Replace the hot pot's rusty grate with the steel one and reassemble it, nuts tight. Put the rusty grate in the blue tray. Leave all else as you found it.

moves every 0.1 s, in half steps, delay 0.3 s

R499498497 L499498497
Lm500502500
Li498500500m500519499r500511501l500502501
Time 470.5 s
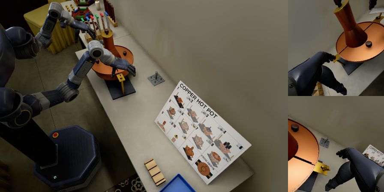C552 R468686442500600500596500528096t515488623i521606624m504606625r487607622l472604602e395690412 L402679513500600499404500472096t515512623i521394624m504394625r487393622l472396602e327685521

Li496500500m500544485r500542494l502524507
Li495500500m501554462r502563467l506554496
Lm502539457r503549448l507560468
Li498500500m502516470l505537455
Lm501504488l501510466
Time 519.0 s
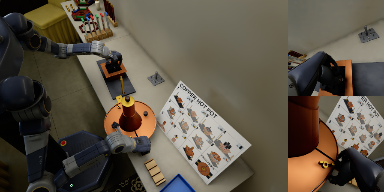C552 R495724348502600501591498541037t515511624i515583626m507543574r490540566l478539560e407678290 L454708483500600501442500419022t515479624i515427625m507456574r490460566l479461559e369683489

hold
Lt500495500i500504500
Lt500496500i500504500
L498500499t500496500i500504500
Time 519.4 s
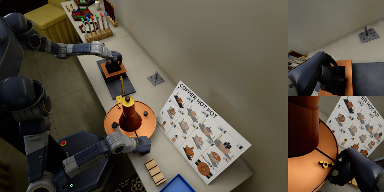C552 R495724348502600501591498541037t515511624i515583626m507543574r490540566l478539560e407678290 L454708483500600501442501419020t515477624i515428625m507456574r490460566l479461559e369683489

Lt500496500i500502500e500494504
Lt500497499i500504499r500500499
Lt501492498i501509498m500500498r500500497l500500498
Lt501487496i502514496m500500497
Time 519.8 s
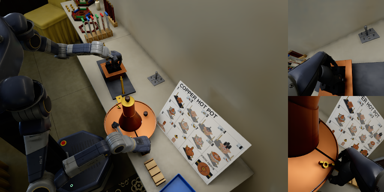C552 R495724348502600501591498541037t515511624i515583626m507543574r490540566l478539560e407678290 L454709483500600501442501419014t515473625i515431626m507456574r490460566l479461559e369683489

L497496501i502514496m500500497r500500497l501500497
L497486501t501486496i502514496m500500497r500500497
L498472499m500500497r500500497l501499498
L500460500m500500497r500500497l501499498
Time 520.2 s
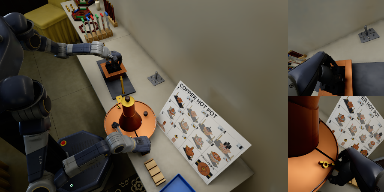C552 R495724348502600501591498541037t515511624i515583626m507543574r490540566l478539560e407678290 L454709483500600501442501419012t515472624i515433625m507456571r490460564l478460557e369682490

L502454501m500500497r500500497l500500498
L519454498m500500497l500500498
L542458496500496500500m500500497r500499497l500500498e562466514
L571474494500494500500e580462505
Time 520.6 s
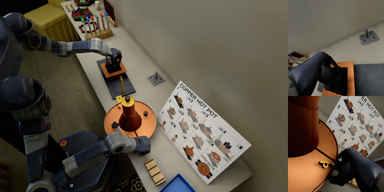C552 R495724348502600501591498541037t515511624i515583626m507543574r490540566l478539560e407678290 L454702483500600501442501419012t515472624i516433625m507456568r490460560l479460555e371681491

L595490492500494500500m500499498l500499498e586462492
L602498491500494500500e588462483
L602498491501494498500r500499499e586460475
L601498493501494498500e582460468
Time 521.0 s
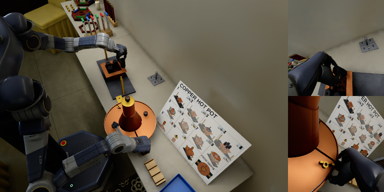C552 R495724348502600501591498541037t515511624i515583626m507543574r490540566l478539560e407678290 L466695482500600501444501417012t515472624i516433625m507456564r490459557l479460552e383674493

L601498493501492498500e579456460
L601500493501492498500m500500499r499498499e579452451
L596502495501494498500
L575516496501496498500
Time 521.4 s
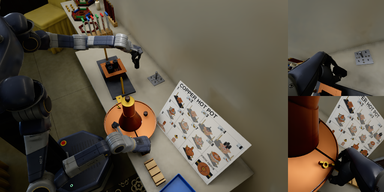C552 R495724348502600501591498541037t515511624i515583626m507543574r490540566l478539560e407678290 L489695481499600501448500414013t515472624i516433625m507455563r490459556l478459551e403665488

L549530499501496498500
L523532502
L505526504
L496518503
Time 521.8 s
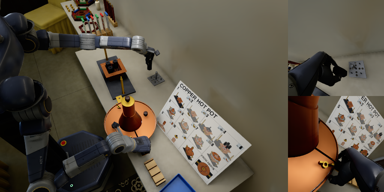C552 R495724347502600501591498541037t515511624i515583626m507543574r490540566l478539560e407678290 L508698479499600501452500412013t515472624i516433625m507455562r490457556l478459551e418656476

L496506503501500498500
hold
hold
L496500503
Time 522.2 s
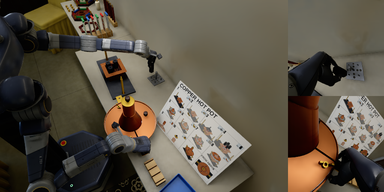C552 R495724348502600501591498541037t515511624i515583626m507543574r490540566l478539560e407678290 L510703479499600501453501412013t515472624i516433625m507455562r490457556l478459551e420656472

hold
hold
hold
L496508503
L495520506498500499500
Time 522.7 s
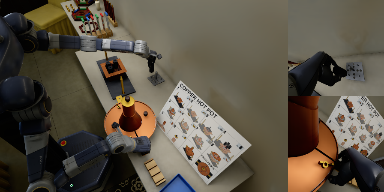C552 R495724347502600501591498541037t515511624i515583626m507543574r490540566l478539560e407678290 L510703479500600501453501412013t515472624i516433625m507455562r490457556l478459551e420656473

L495524506
L496522503
L498522499
L496522498
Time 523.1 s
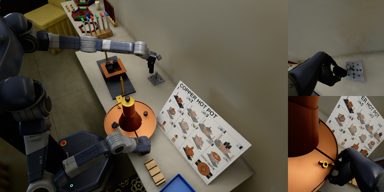C552 R495724347502600501591498541037t515511624i515583626m507543574r490540566l478539560e407678290 L510706480500600501453501412013t515472624i516433625m507455562r490457556l478459551e419657473

L496522500
L497522501
L497520501
L497520501
